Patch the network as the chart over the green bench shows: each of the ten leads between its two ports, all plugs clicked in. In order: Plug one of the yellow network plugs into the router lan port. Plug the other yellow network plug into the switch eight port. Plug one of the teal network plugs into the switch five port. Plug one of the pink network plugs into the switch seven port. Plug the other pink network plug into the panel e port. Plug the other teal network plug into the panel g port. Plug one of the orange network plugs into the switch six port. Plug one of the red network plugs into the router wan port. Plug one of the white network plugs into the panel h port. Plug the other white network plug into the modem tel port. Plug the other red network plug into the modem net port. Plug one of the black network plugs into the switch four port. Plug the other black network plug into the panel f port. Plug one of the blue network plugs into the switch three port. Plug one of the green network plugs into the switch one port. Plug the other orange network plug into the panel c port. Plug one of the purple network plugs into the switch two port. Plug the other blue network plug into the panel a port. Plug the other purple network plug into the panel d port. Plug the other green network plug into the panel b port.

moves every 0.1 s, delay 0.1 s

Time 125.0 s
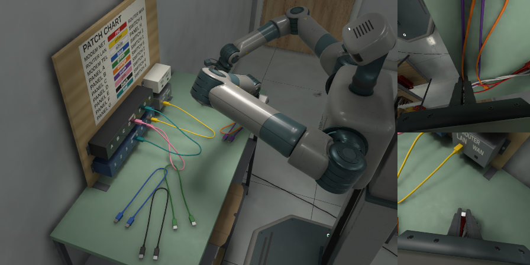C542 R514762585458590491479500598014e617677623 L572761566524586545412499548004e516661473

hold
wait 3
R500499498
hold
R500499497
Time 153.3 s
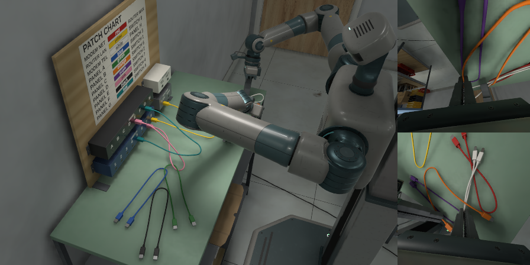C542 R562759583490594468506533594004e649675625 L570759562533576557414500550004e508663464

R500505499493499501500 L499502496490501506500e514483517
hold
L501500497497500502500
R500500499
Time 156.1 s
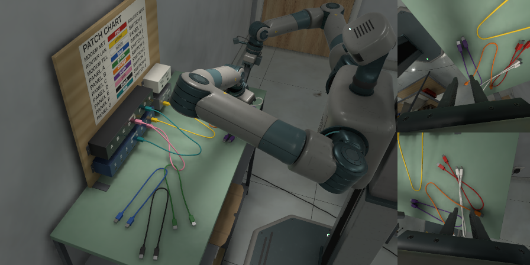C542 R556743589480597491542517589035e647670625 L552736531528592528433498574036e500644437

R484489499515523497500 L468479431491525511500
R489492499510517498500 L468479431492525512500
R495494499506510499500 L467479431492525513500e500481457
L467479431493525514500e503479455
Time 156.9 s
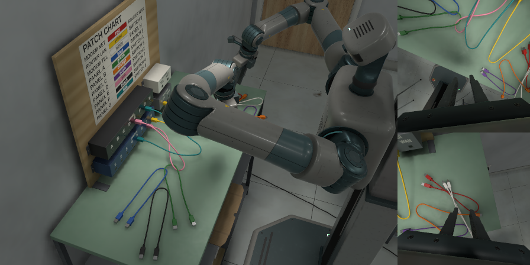C542 R550739589484598514566500575035e633665625 L530722488508600504482498598036e500631405

L466480431498525515500e512491433
L467479431499525515500e516496428
L467479431500524515500e519503421
L467479431501524515500e524510415
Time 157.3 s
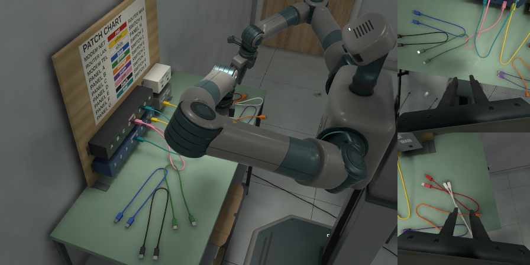C542 R550739589484598514566500575035e633665625 L519716467493600503510498599036e504629381

L466479431502524515500e530518409
L466479431503524514500e537527406
L466479431503524514500e544535404
L467480432504523513500e550543409
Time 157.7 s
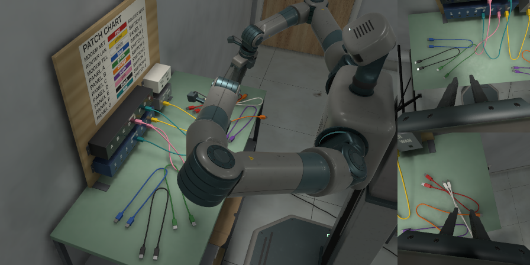C542 R550739589484598514566500575035e633665625 L508709445479597511537498593036e515637350

L469481435504519511500
L472482441503515509500
L478486454502510506500
L485491468
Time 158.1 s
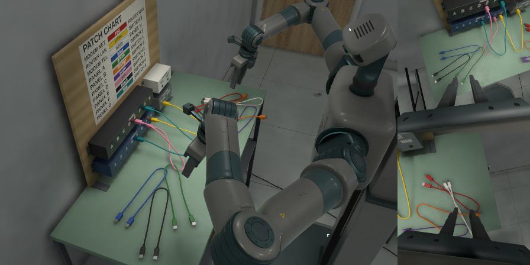C542 R550739589484598514566500575035e633665625 L497703425472594521556499583036e530651326

L492494482
L496497491
hold
hold
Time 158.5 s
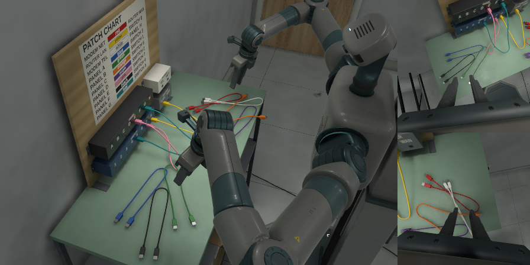C542 R550739589484598514566500575035e633665625 L494701419471593522559499581036e533654323

hold
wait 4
L501499501
hold
hold
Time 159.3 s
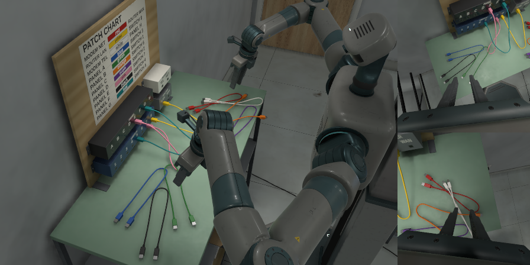C542 R550739589484598514566500575035e633665625 L494701419470593522559500581036e533654323

hold
hold
R503500501500503500500
R504501502501508501500
R506503504502517502500
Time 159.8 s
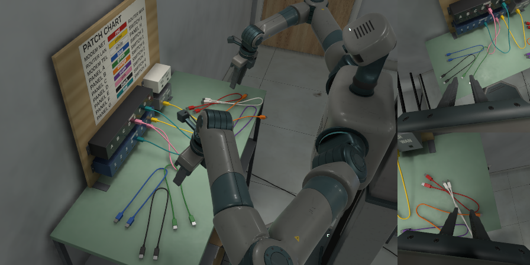C542 R550739589484598514567500574035e633665625 L494701419470593522559499581036e533654323

R509504505503525502500
R511506506504533503500
R512508507505539503500e485499499
R513509508506543503500e479497497
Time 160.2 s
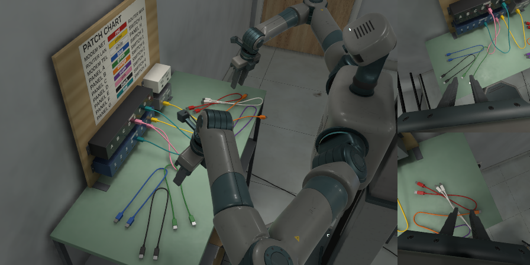C542 R553741591487597521585500553035e631666625 L494701419470593522559499581036e533654323

R513510508507544502500
R513510507507544501500
R512511507507544501500
R512512507507545500500
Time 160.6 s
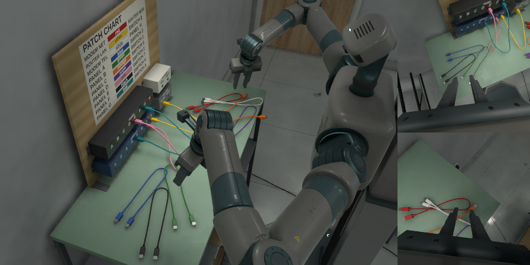C542 R557745593498595532600500507035e622666623 L494701419470593522558499581036e533654323

R513513508507544499500
R512512507506541498500e474503494
R512511506506537498500
R509508505504528499500
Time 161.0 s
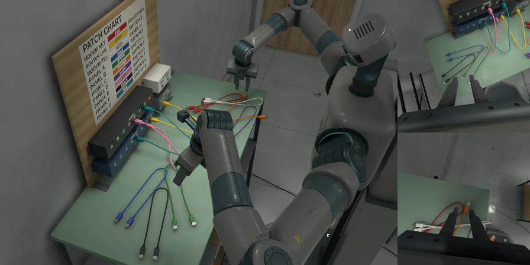C542 R560749596516592535591500460035e614667622 L494701419470593522559500581036e533654323

R507506503503520499500
R504503502
R503501501501506500500
hold
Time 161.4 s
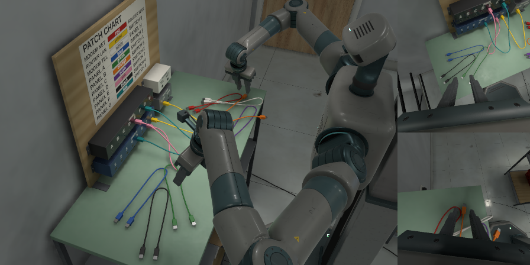C542 R562751597525591534580500440035e612668622 L494701419470593522559499581036e533654323

hold
R501499500500500500500
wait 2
R504502504500499500494
R508504509500498500480
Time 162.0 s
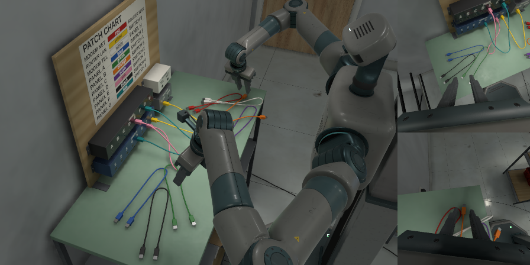C542 R563751597526591534580500439035e613668622 L494701419470593522559499581036e533654323

R513509516500498500500
R516512521500497500500
R517517521
R514521518500498500500
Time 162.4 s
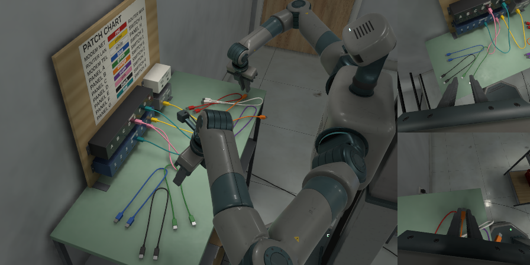C542 R566754602525591534581500441015e619670623 L494701419470593522559499581036e533654323

R511521514
R507519509500499500505
R504512506
R503507502500500501507
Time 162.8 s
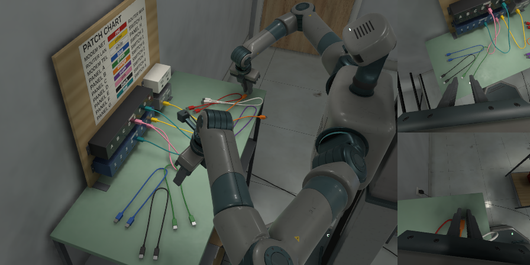C542 R570761606525591535582500442020e623673624 L494701419470593522559499581036e533654323

R501503499
R499500497
R496500493500500500500
R493500489
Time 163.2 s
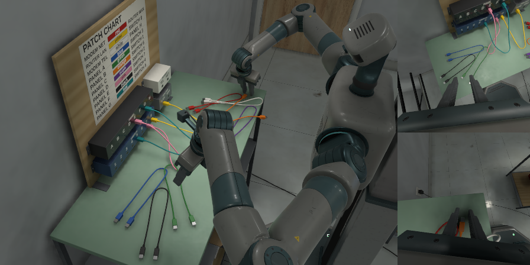C542 R570762606524591534582500442027e622674624 L494701419470593522559500581036e533654323

R491500486
R490500484e481496496
R489500482
R490500483
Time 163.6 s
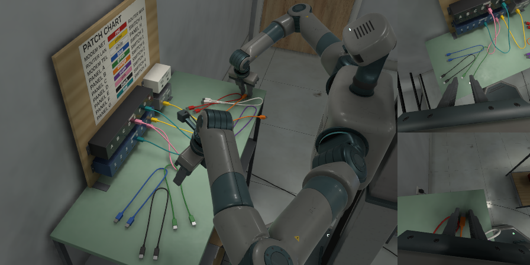C542 R567762603525590535582500442027e617673623 L494701419470593522559500581036e533654323

R491500485
R493500488
hold
R498500495499500501473
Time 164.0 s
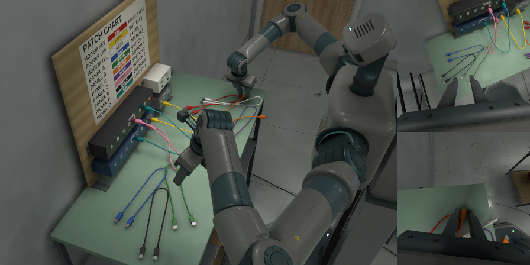C542 R564762598525590535582500442027e612673622 L494701419470593522559499581036e533654323

hold
hold
hold
hold
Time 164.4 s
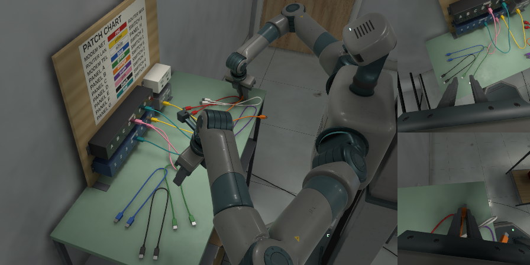C542 R563762597524591535582500442014e612673622 L494701419470593522558499581036e533654323

hold
R500497499
R499492497
R497483494
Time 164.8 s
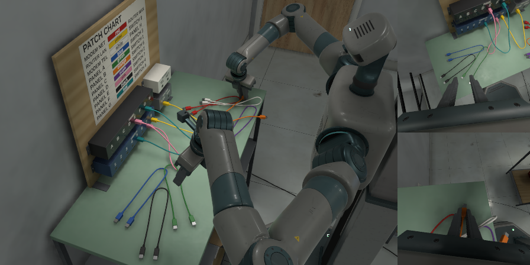C542 R563761597524591534582500442014e612673622 L494701419470593522558499581036e533654323

R495472490500499500500
R492462486
R491454483500498499500
R490449481500497499500
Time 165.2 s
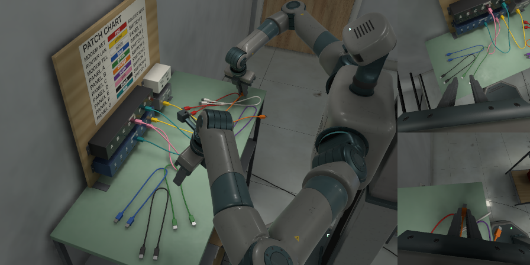C542 R561751593523591534582500443014e610668621 L494701419470593522558500581036e533654323

R490448480500497499500e485471492
R488450477500495500500e480462487
R485453474500494500500e477458484
R480458469500491500500e470459479
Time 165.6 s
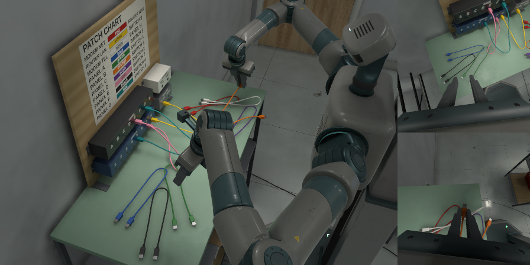C542 R556735586522591536585500448014e604657618 L494701419470593522559500581036e533654323

R475463465500489500500e465459474
R472467463500487500500e463462471
R471469462500487500500
R470469461500486500500
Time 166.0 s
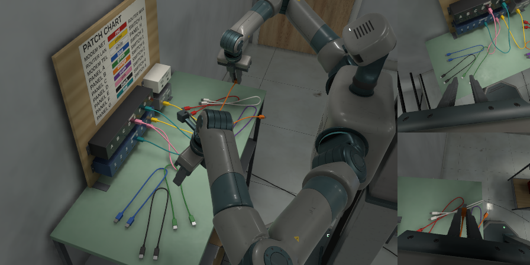C542 R547724575517591539591500459014e593645609 L494701419470593522558500581036e533654323

R470469460500486500500e466475470
R470471460500485500500e468468465
R469474460500484500500e471467464
R466480460500482500500e471474464
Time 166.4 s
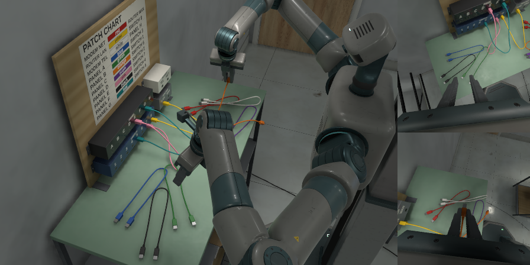C542 R537714562511590541597500475014e582635599 L494701419470593522558500581036e533654323

R464486459499480500500e470485466
R462492459499478501500
R461495459499476501500
R461498459500476501500
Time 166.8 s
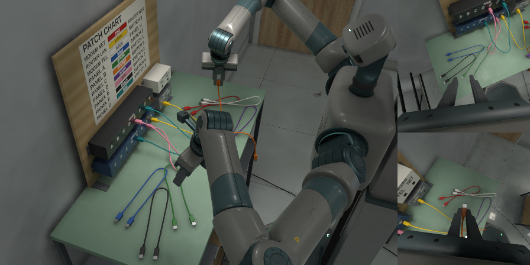C542 R524711549501591542600499498014e572631588 L494701419470593522558499581036e533654323

R460498459500475501500
R461498459500475501500
R461496459500476501500e476501471
R467491461499478500500e480497471
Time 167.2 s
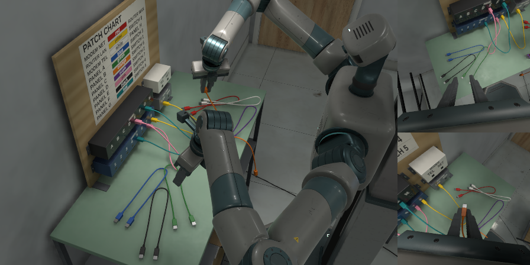C542 R511710536490591541597499525014e563632579 L494701419470593522558499581036e533654323

R472484464499480500500
R475482468499480501500
R475486471500477501500
R467498474500471501500
